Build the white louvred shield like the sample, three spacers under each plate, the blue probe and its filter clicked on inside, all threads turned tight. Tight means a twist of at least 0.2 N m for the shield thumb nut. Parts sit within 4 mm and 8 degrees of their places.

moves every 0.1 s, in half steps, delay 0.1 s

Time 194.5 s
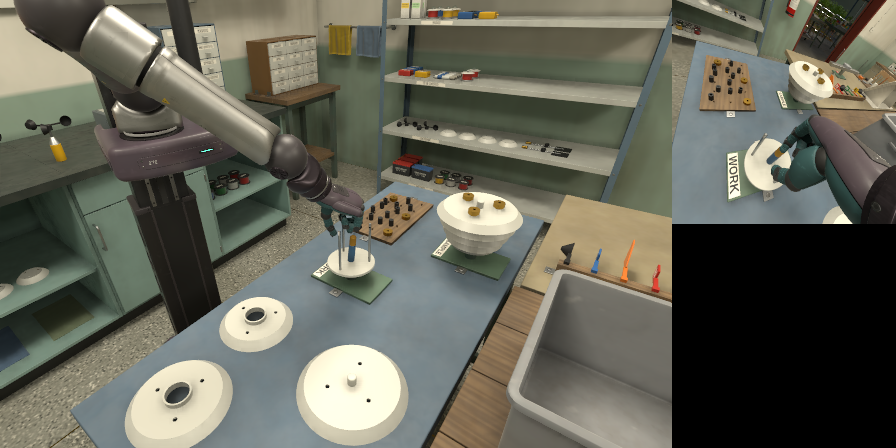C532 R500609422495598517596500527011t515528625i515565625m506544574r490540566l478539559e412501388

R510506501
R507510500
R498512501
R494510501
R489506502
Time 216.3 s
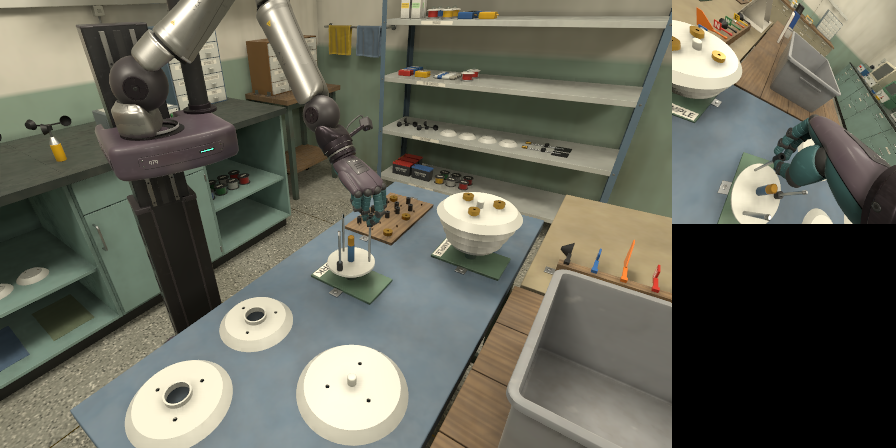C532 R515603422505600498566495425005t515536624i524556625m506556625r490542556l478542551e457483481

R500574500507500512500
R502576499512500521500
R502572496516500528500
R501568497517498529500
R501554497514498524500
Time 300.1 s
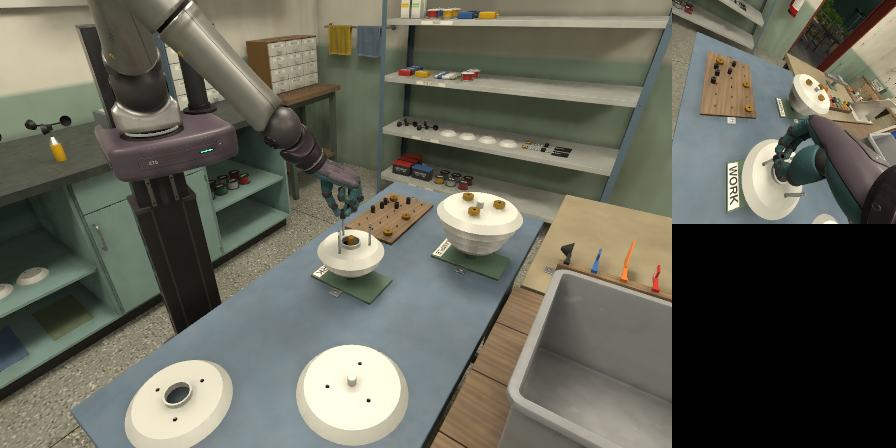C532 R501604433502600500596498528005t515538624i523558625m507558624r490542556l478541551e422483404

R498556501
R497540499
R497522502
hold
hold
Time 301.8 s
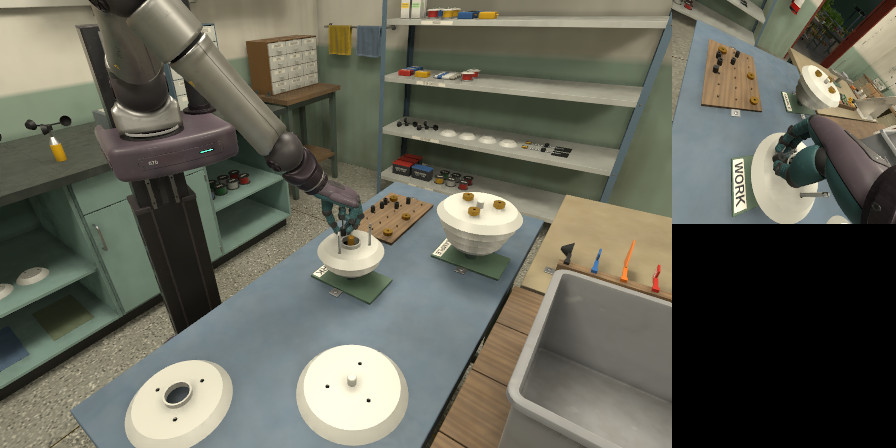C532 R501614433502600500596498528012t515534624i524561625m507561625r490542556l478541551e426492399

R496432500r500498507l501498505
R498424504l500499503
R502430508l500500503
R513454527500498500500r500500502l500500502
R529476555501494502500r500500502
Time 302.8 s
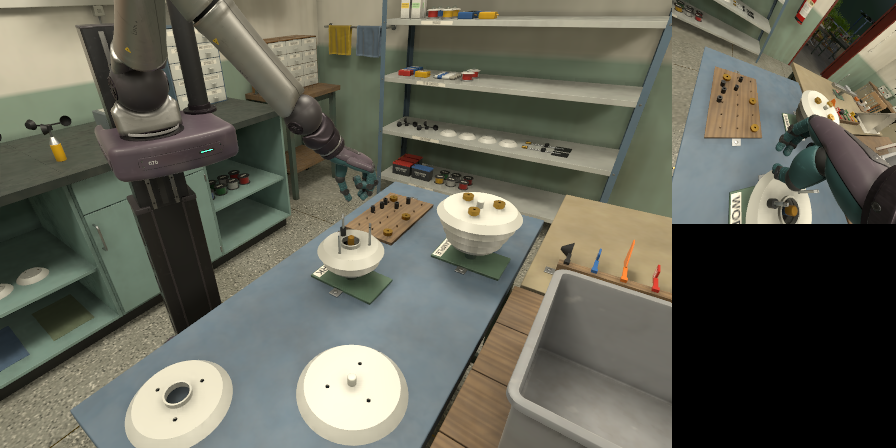C532 R510601449501600501594498534018t515530624i524563625m507564625r490540566l479540559e435480416

R565534617500488500500
R565538617500488500500
R564540616499488498500
R563542614497490499500
R562546612497490499500
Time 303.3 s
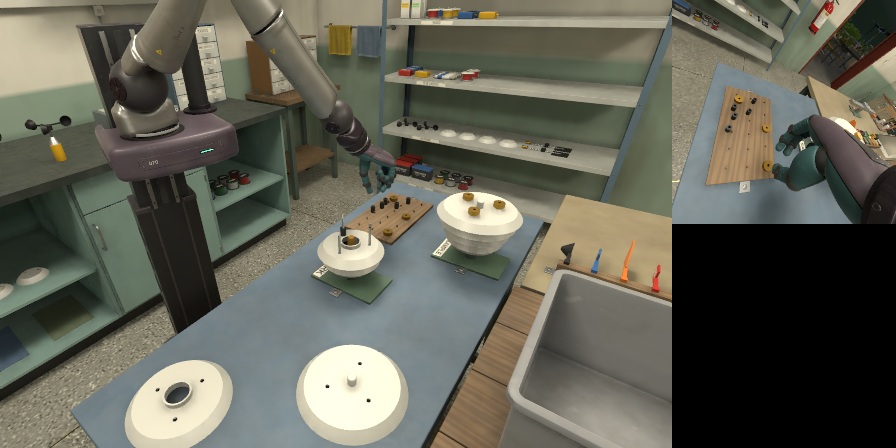C532 R525609474501600501591499542018t515530624i524563625m507564625r490540566l479539560e454486434

R561552610500490500500
R560558609500490500500
R555566600500490500500
R547572586500492500500
R534570563499494498500
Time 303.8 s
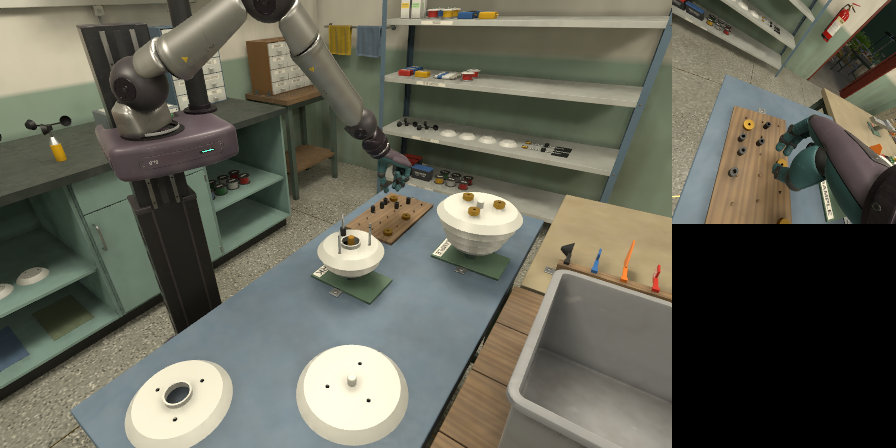C532 R539621497500600500587500549018t515530624i524563625m507564625r490540566l479539560e468499454

R519556537
R507538517
hold
hold
hold
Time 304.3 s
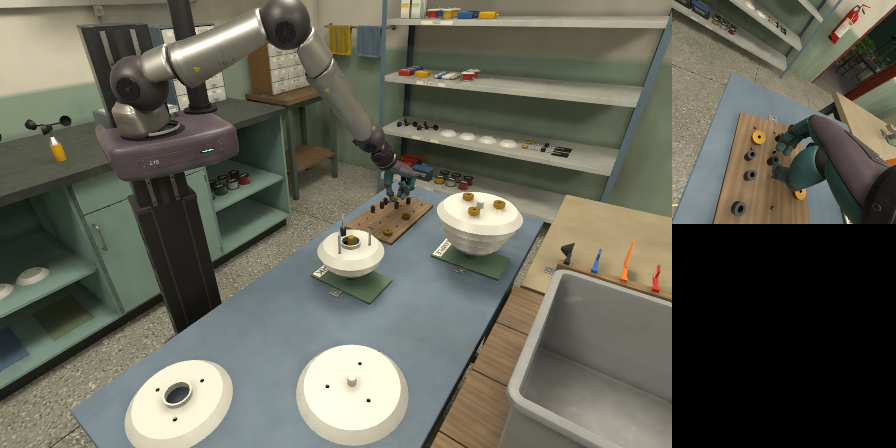C532 R543632505500600500586500551018t515530624i524563625m507564625r490540566l479539560e474511461

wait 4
R496508500500498500500
R496518500t500504500i500496500m500496500
R496528500
R498528501i500496500m500496500
R498520501t500503500i500496500m500496500
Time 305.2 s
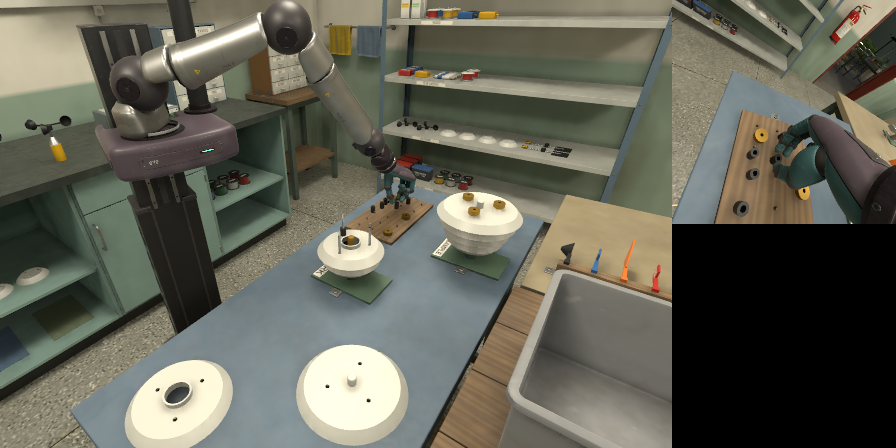C532 R543635505500600500586500552012t515533624i524560625m507561625r490540566l479539560e475513460

Rt500503500m500496500
Rt500501500
Rt500503499i500500499m500500499l500500499
Rt501507498i499498499m499498499r500500497l500501498
Rt501511497i499496499m499496498l501500497
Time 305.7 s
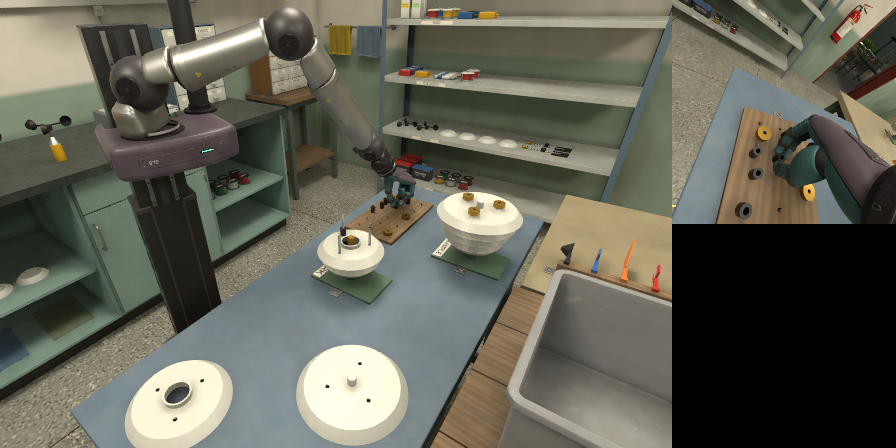C532 R543637506500600500586500552008t515535624i524557625m507557625r490540566l479539560e475515460

R497492499t501509497r500500497l501501497
R497480499t501509497i499494498m500495498r500500497
R494458494500502500500r500500497l501500498
R488434484502506499500r500500497l500500498
R478418462502514499500r500500497l500500498
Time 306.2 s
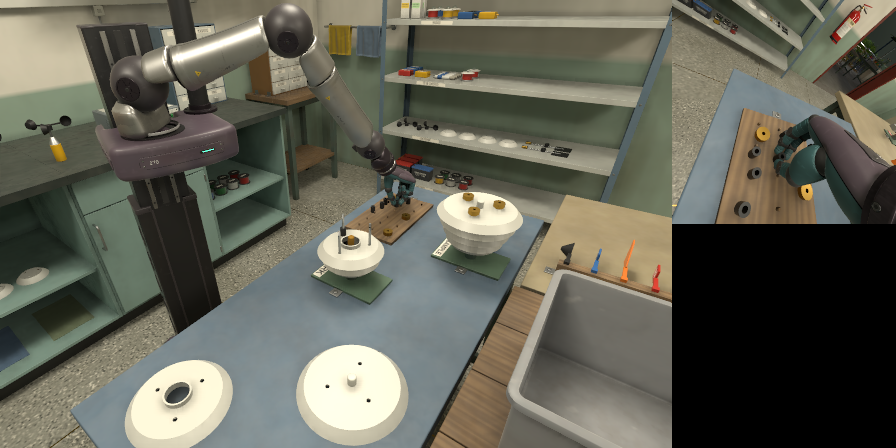C532 R543635505500600500586500552005t515537624i524557625m506557625r490540561l479540556e475513460

R464416433500522500500
R453422410500530500500r500501497l500501498
R447430395500534500500
R443438388500536500500e446422455
R442444386500538500500r499501499l500501499e445430453
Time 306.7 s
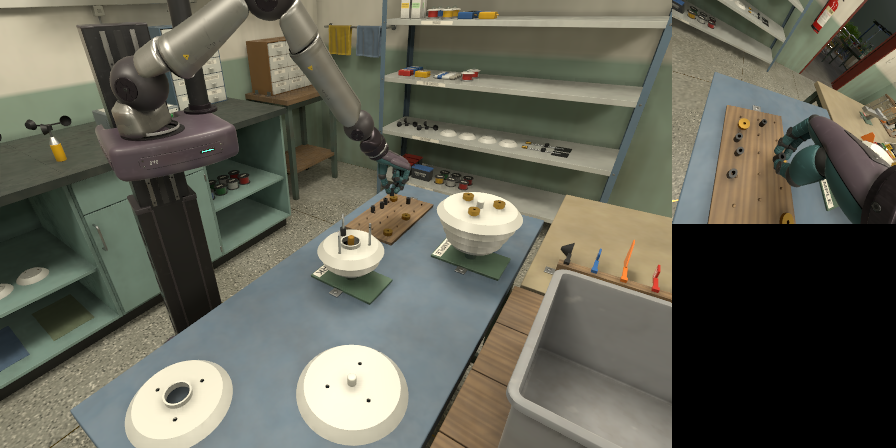C532 R535617489501600501594499535005t515537624i524557625m506557625r491541557l479541552e464491453

R439450385500538500500e445436456
R438454383500538500500e444440463
R438458383499538498500r500502499
R440460382499540498500
R439462381499540498500
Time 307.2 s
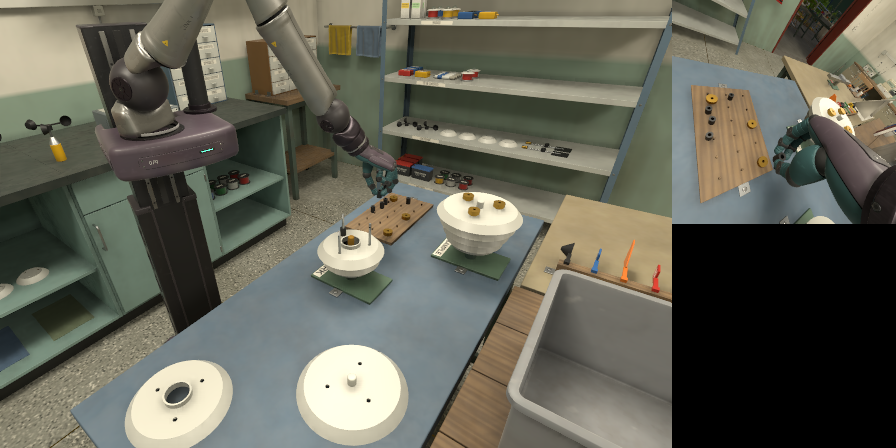C532 R524608467502600501599498510005t515537624i524557625m506557625r490542556l478542551e454481444

R439462381500540500500
R438464379500540500500
R436468380500540500500
R436472380499540498500
R436476380499540498500
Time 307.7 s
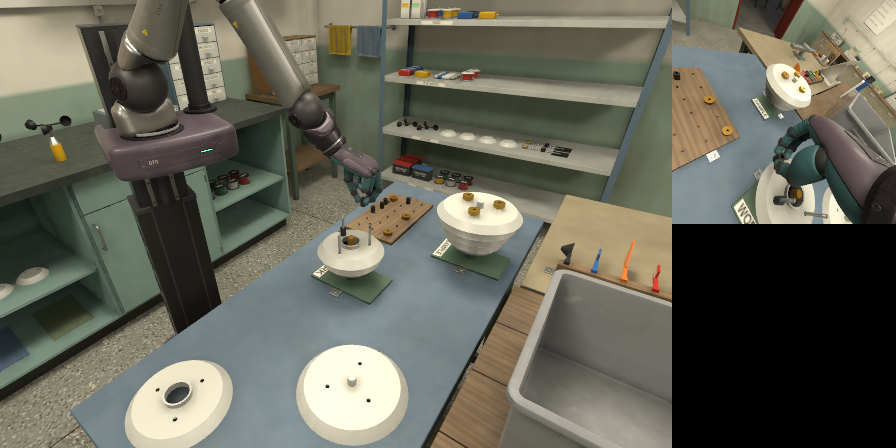C532 R510600439503600500597497477005t515537624i524557625m506557625r490543556l478542551e439470437

R441480384499538498500
R445490396498534501500
R457500421498526501500
R472510451498516501500
R486514476500508500500
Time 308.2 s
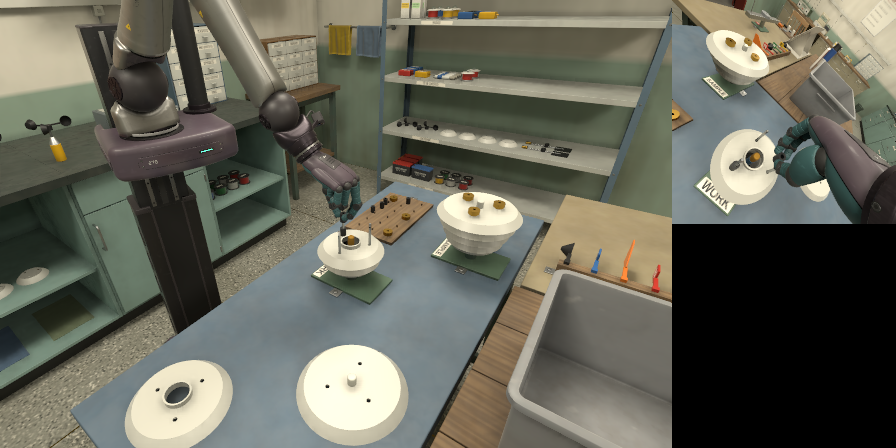C532 R500597418503600499590497456005t515537624i524557625m506557625r490543556l478542551e433468434

hold
hold
hold
hold
hold
Rt500509497i499494498
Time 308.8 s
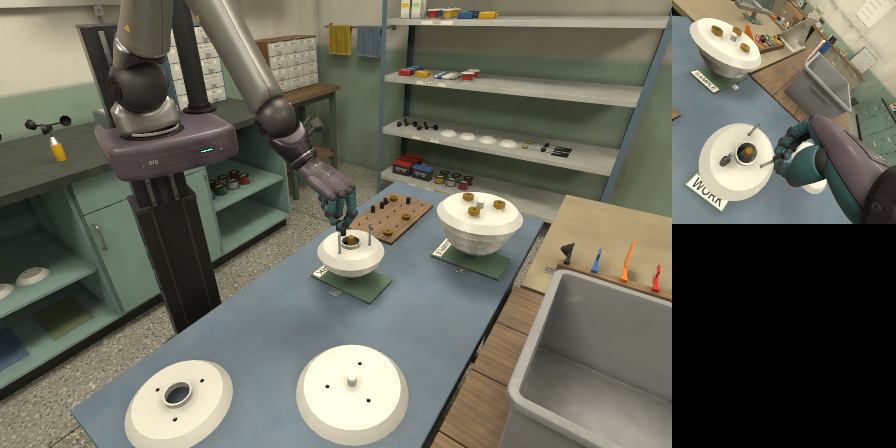C532 R498599415503600499588497452005t515537624i524557625m506557625r490543556l478542551e433469432

hold
hold
R496500500501500497500
R496502500502500496500
R495508499504500495500
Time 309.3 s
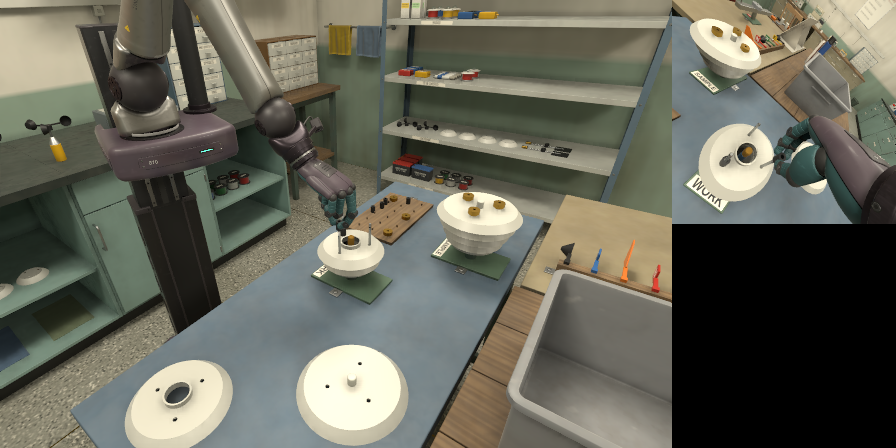C532 R498599415504600499588496453005t514537624i524556625m506557625r490543556l478542551e433469432

R496514500
R496522500
R498530501
R498546501
R498562501e531552457
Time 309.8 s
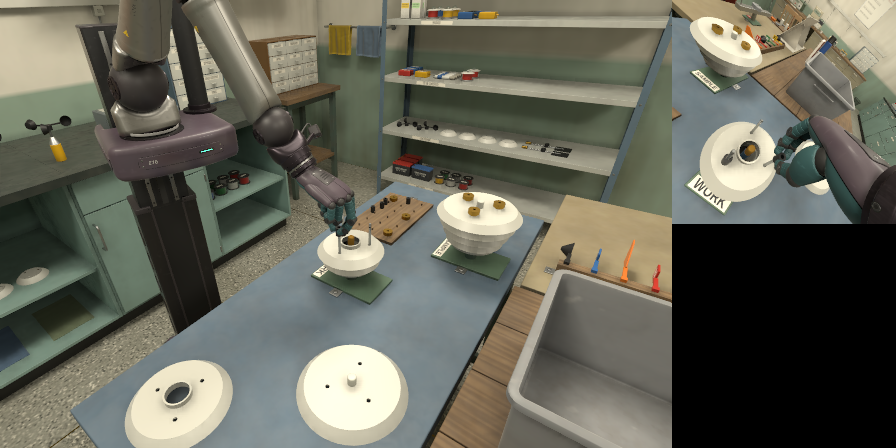C532 R498604415505600501588496452005t514537624i524556625m506557625r490543556l478542551e434472426

R496560500e529552458
R496548500e522542466
R496526500e513524483
Re507512492
hold
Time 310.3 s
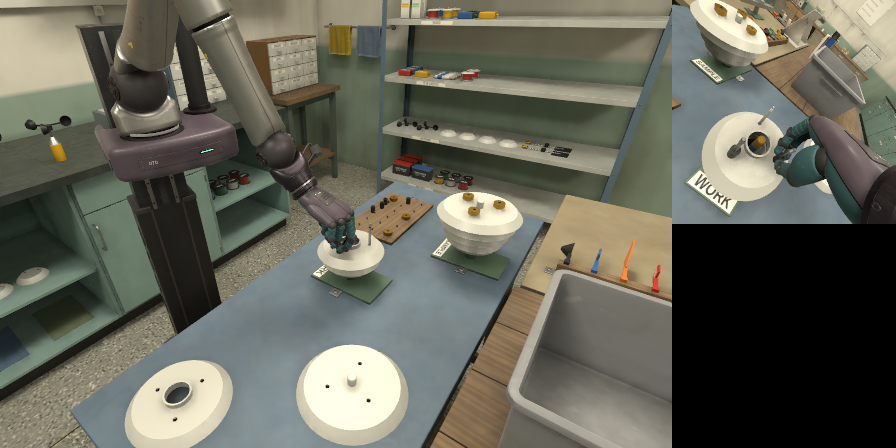C532 R498614415505600501588496452005t514537624i524556625m506557625r490543556l478542551e439481419

R498498501
hold
hold
Rt502509497
Rt502507498i499496499m500497499
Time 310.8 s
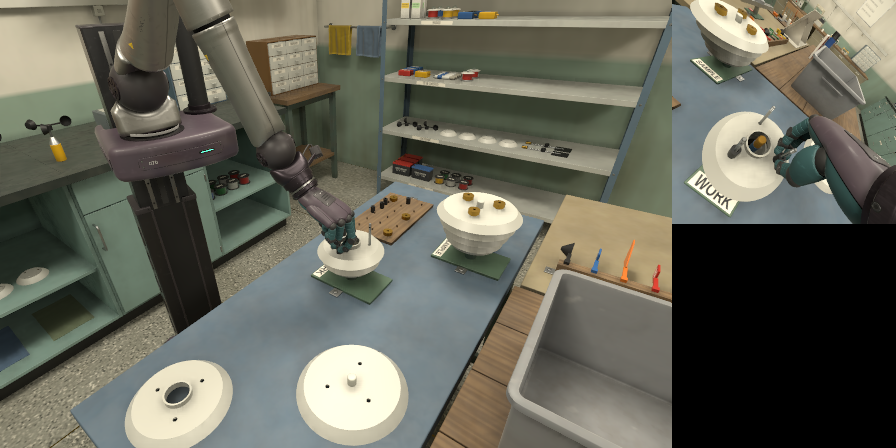C532 R498614415505600501588496452005t514537624i524556625m506557625r490543556l478542551e439481419

Rt500502500i500499500m500499500
Rt500499500i500501500m500501500
Rt500497500i500503500m500503500
hold
hold
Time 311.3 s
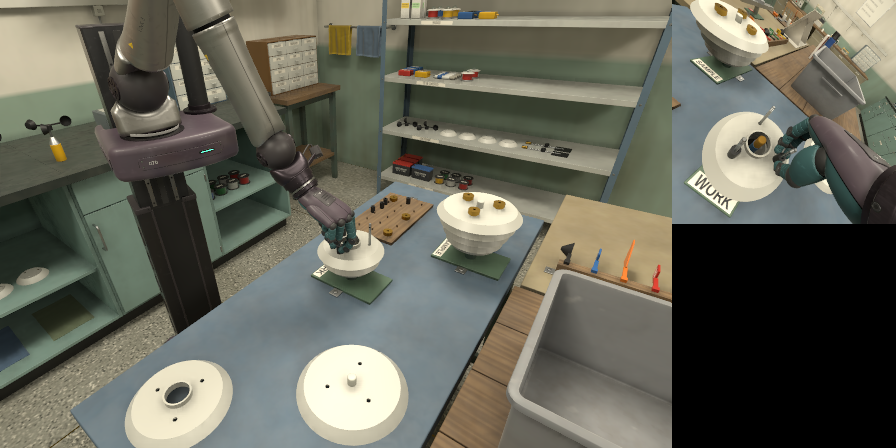C532 R498614415505600500588496452009t514534624i524559625m506559625r490543556l478542551e439481419

R497496499t500497500i500503500m500504500r500498502l500499502
R497486499t500497500i500503500r500499504l501497503
R497470499i500503500r500497504l501498505
R496444500t501498500r500499505
R498424504r500500504l500500502
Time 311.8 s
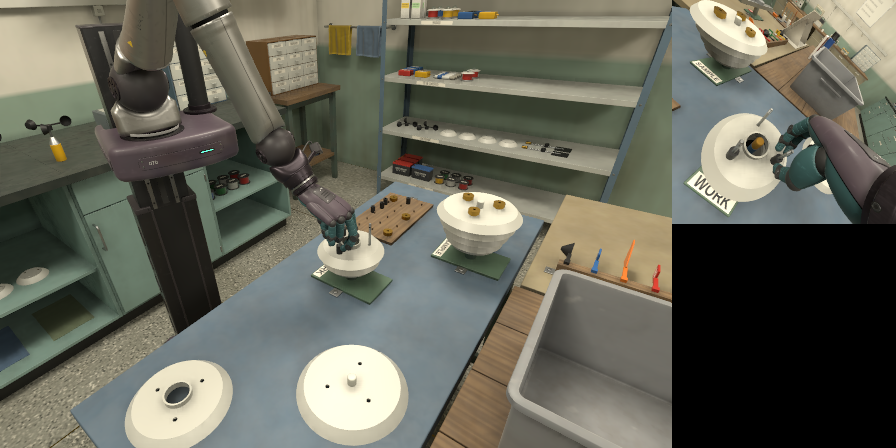C532 R498611415505600500588496452017t514531624i524563625m506563625r490540560l479539555e438480420

R502420511r500500504l500500502
R506430527r500500502
R518454556500496500500r500500502l500500502
R529474587499494503500r500500502
R539496612499492503500
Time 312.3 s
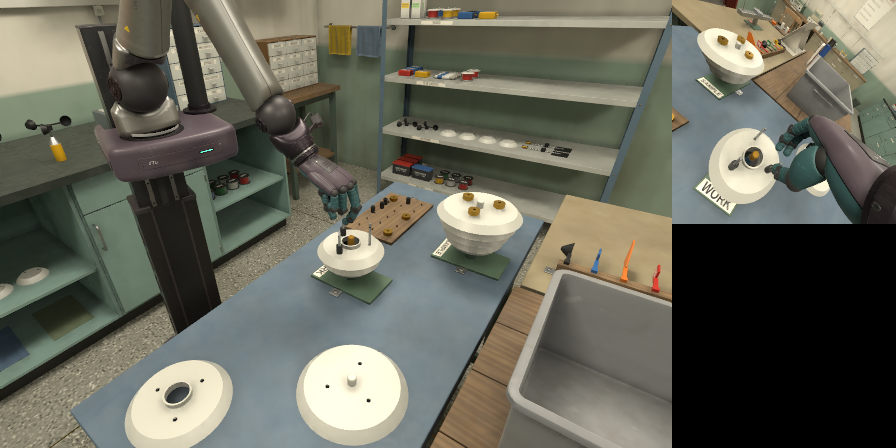C532 R500598421505600501588495453018t515530624i524563625m506564625r490540565l478539559e433469432

R544508625499492503500
R543518627500492500500l501500501e555514579
R543524627501492502500e554522578
R542528626499492503500e553528576
R544532625499492503500e553532580
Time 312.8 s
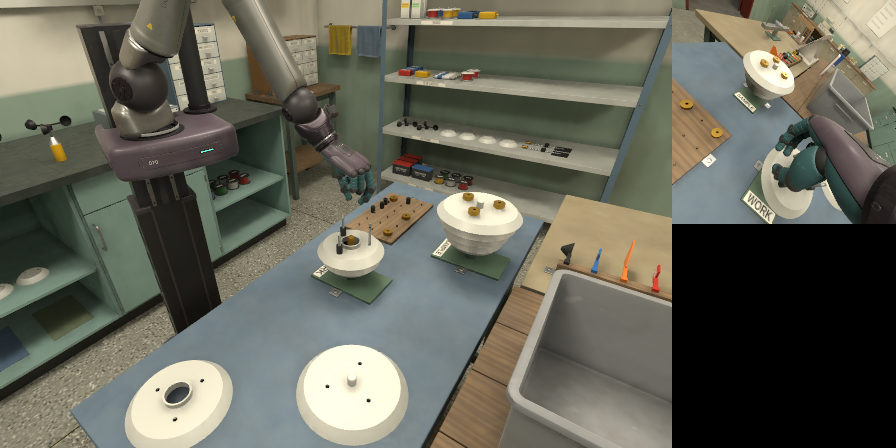C532 R510601446503600501591497458018t515530624i524563625m506564625r490540566l479539560e443469450

R542534626498492501500
R542538626500492500500
R541540624500492500500
R542544621501492502500
R542548621500492500500
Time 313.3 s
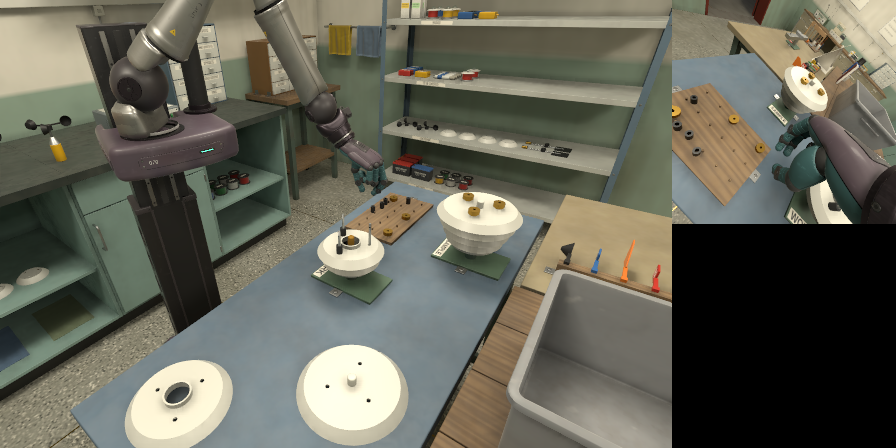C532 R520609473502600500593498464018t515530624i524563625m506564625r490540566l479539560e454477466

R541552620500492500500
R540558618500494500500
R537562613499494503500
R534568600499494503500
R527570584500494500500
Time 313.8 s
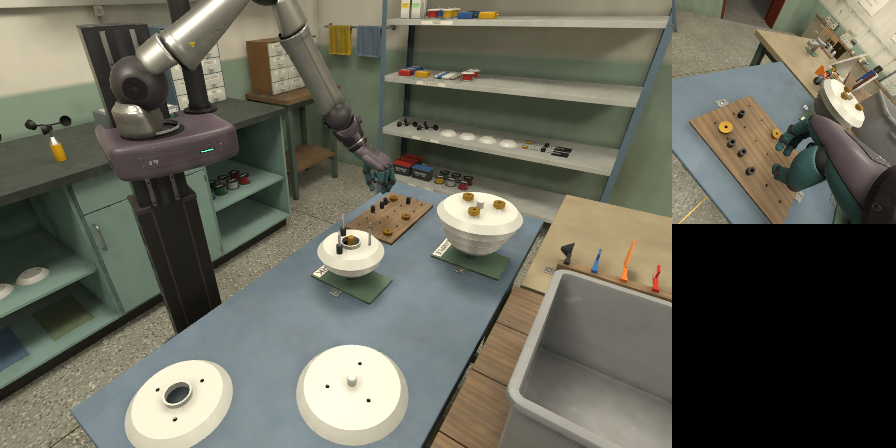C532 R529621498500600500595500469018t515530624i524563625m506564625r490540566l479539560e462490481

R517562555
R507548528
R503526510
R498512501
hold
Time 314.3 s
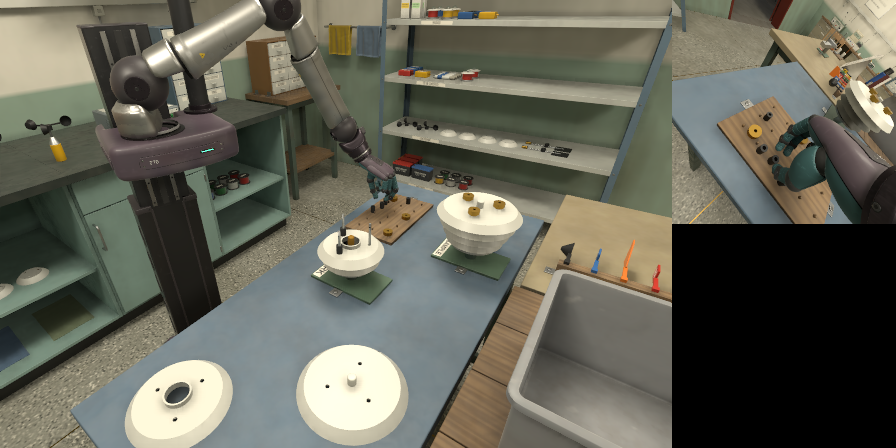C532 R532632507500600500596500471018t515530624i524563625m506564625r490540566l479539560e468503488

hold
hold
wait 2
R499508498
R499518498t500503500i500495500m500495500
R499526498501500502500
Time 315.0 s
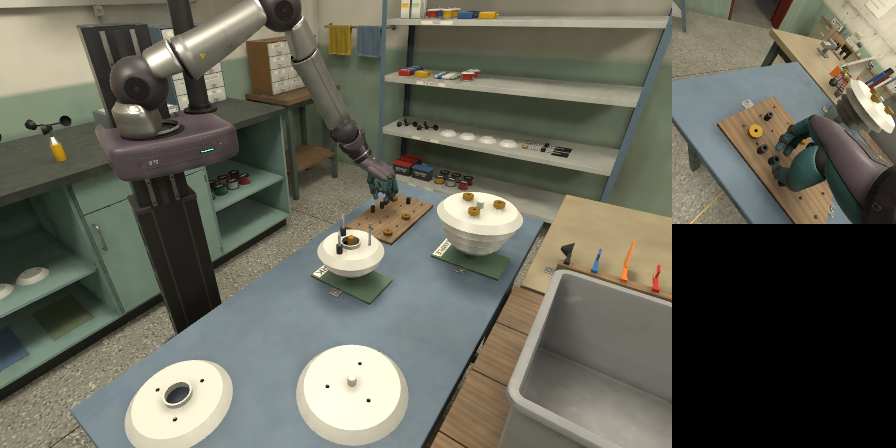C532 R532633507501600500596499471017t515531624i524562625m506562625r490540566l479539560e468505488

R499528498t500503501i500495500m500495500
Rt500503501i500496500m500496500
R498510501t500504500
Rt500502500i500499500m500499500
Rt500506498i499497499m500498499r500500499l500500499
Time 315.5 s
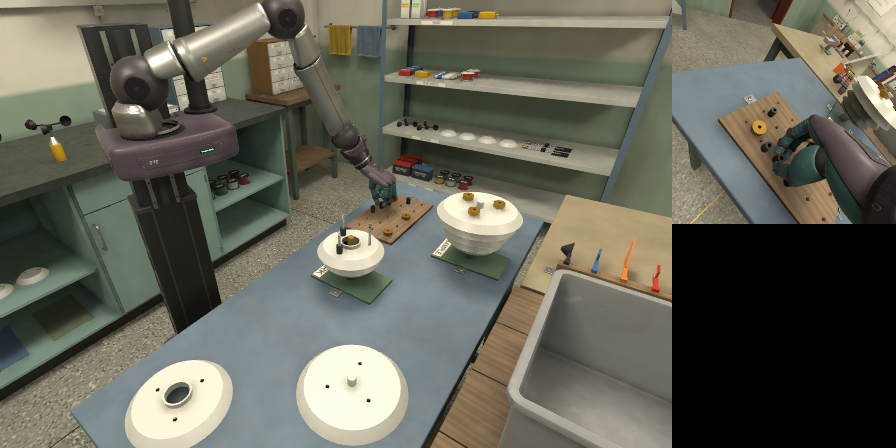C532 R532637507500600501596500471007t515534625i524557626m506557625r490540566l479539560e469508488

Rt501509497i499495498m500496498r500500497l500500497
Rt501511496i499495498m500495497
R497492499r500500497l501500497
R497480499i499494498m499494498r500500497l501501497
R496458493499498498500r500500497
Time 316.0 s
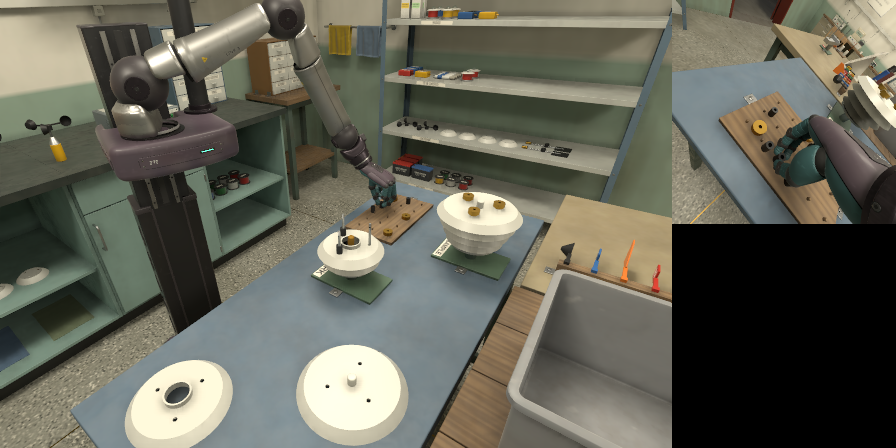C532 R532637507500600501596500471005t516536624i524556625m507556625r490540563l479539556e469508488

R495434482499494498500i498494498r500500497l500500498
R490416458499486498500m500495498r500500497l500500498
R485412430500476500500
R479416404500468500500r500501498l500501498
R475426388500462500500
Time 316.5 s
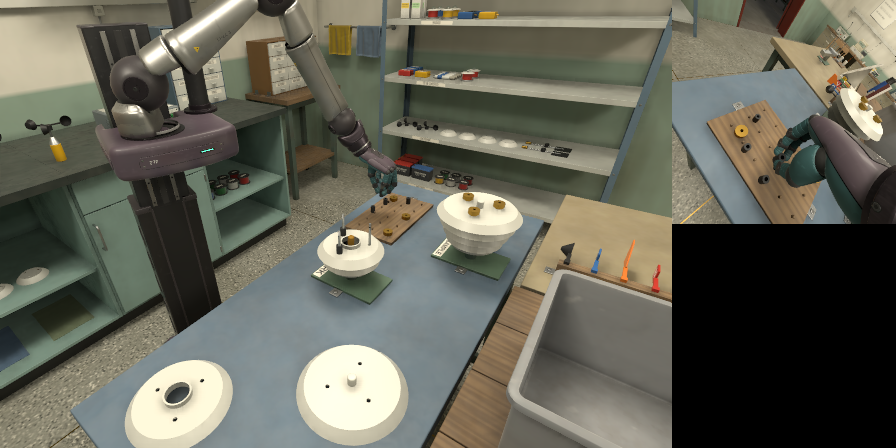C532 R531621497501600500598499482004t515536624i523556625m506555625r491540558l479540552e464492479

R474434381500460500500
R472442378500458500500r499501499l500501499
R472446378500458500500
R472450375501456497500
R471452374501456497500t500510497r500501499
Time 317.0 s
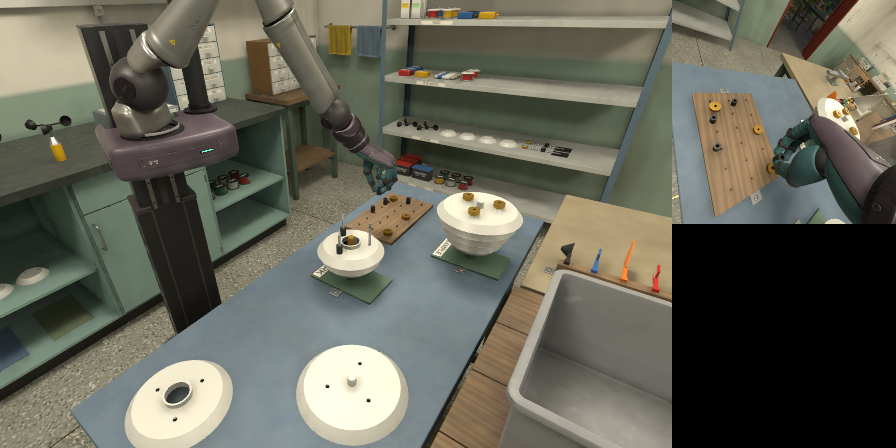C532 R526609474501600500600499509004t515536624i523556625m506555625r490542557l478542551e458483454

R472454371501456497500
R472458371501456497500
R472462371502456499500
R473466368502456499500
R473468368502456499500e417538391
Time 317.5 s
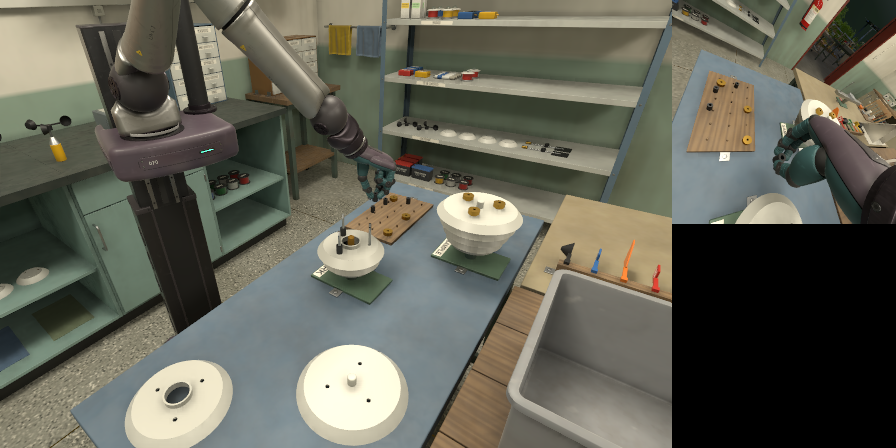C532 R520601448502600501591498541004t515536624i523555625m506555625r490542556l478542551e441483418

R474476374502458499500
R475484388502462499500
R481498414502470499500
R485510446
R492514474500492500500
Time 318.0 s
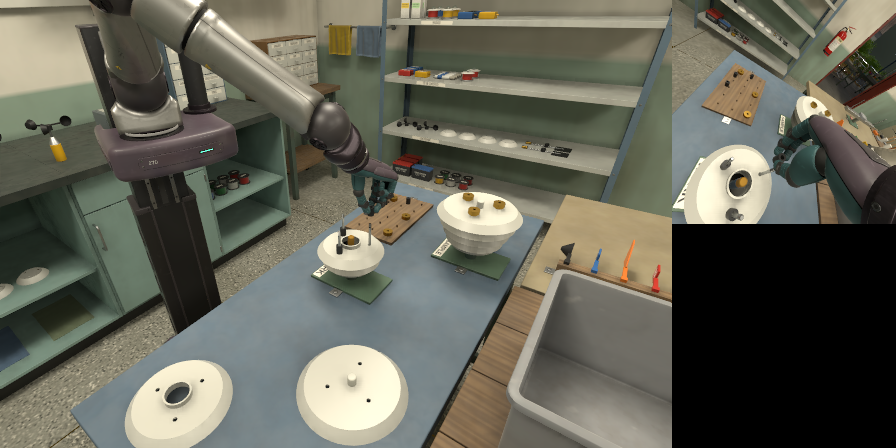C532 R516597424502600503577497564004t515536624i523555625m506555625r490542556l478542551e426491400

R496510493
hold
hold
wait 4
R496500500501500497500
R496504500502500496500
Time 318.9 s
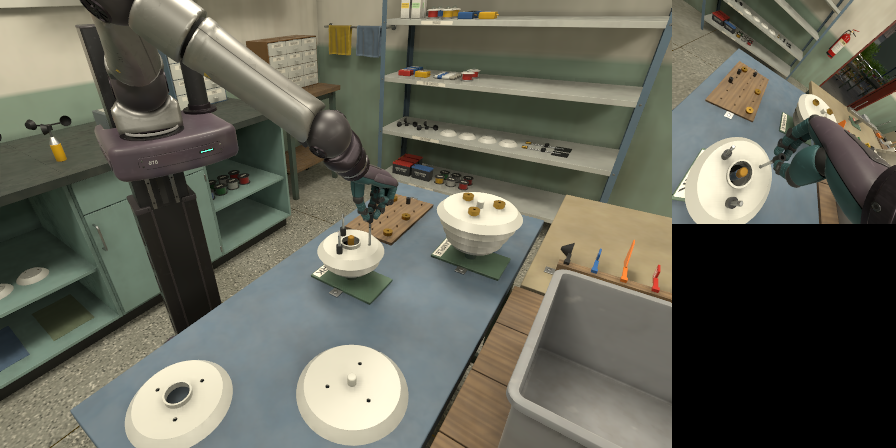C532 R516599422502600502575497566004t515536624i523555625m506555625r490542556l478542551e426494397

R496510500
R497514499
R498522501
R498532501
R497548502
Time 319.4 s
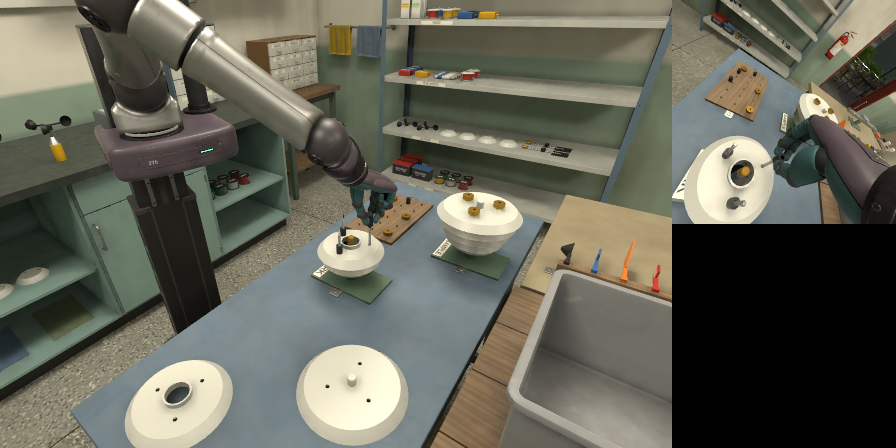C532 R515602422504600504575495566004t515536624i523555625m506555625r490542556l478542551e425497396

R497560499
R497558499
R497546499
hold
R497510502
